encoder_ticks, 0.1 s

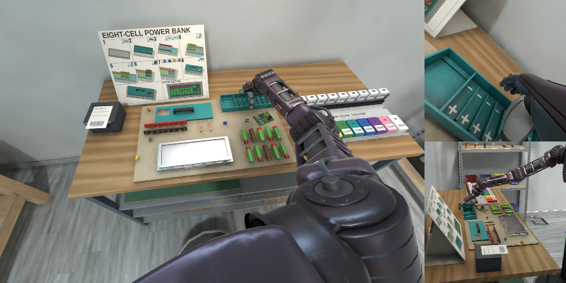R joints 39 47 -31 55 44 -48 17, 579 -458 37, 0 0 -100, 94 -35 0, 81, tips 12 -22 96, 18 101 96, 3 102 98, -11 103 95, -24 98 78. Torso joints 705. Base. Camera 114 -36 613, 49 -25 -84, -46 -89 0
2493,2579,1700,2671,2548,1498,2239,81,12,-22,96,18,101,96,3,102,98,-11,103,95,-24,98,78,705,0,0,2048

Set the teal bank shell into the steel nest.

2493,2576,1700,2664,2548,1505,2236,81,12,-22,96,18,101,96,3,102,98,-11,103,95,-23,98,77,705,0,0,2048
